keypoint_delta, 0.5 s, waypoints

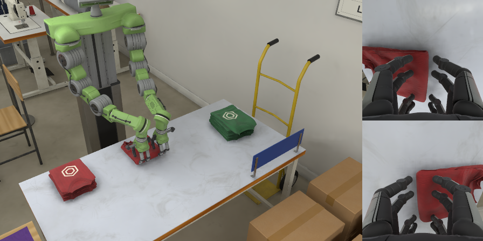R -232 1278 1494, -11 98 15, -56 -19 81, 40, tips 19 -28 147, 18 28 147, -18 28 147, -18 -28 146. L -131 1278 1564, -11 98 16, 56 19 -81, 40, tips 19 28 147, 18 -28 147, -18 -28 147, -18 28 147. Base. Camera 1322, 0 57 82, 100 1 0

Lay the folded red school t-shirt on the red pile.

R501524499497499505502500497t500500500i500500500m500500500r500500501 L500523499499500503504502496t500500500i500500500m500500500r500500500 B500500500
